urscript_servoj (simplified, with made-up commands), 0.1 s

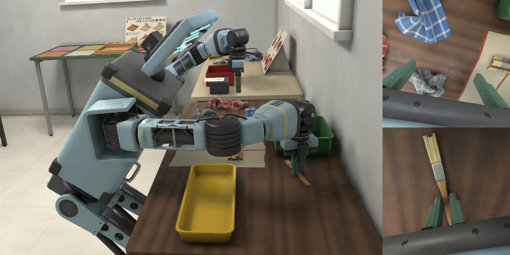R joints 129 22 -94 69 95 -88 -58, 638 -141 13, 0 1 -100, 96 26 0, 13. L joints 153 65 -91 113 111 -108 51, 440 333 180, 0 0 -100, 0 -100 0, 110. Torso joints 271. Base. Camera 466 -1376 645, -13 93 -35, 99 12 -6
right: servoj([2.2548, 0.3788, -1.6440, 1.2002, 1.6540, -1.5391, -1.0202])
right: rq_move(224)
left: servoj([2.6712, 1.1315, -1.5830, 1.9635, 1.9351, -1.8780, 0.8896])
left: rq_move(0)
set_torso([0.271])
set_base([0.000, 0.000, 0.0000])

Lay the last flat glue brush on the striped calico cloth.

right: servoj([2.2576, 0.3785, -1.6426, 1.2000, 1.6549, -1.5430, -1.0201])
right: rq_move(235)
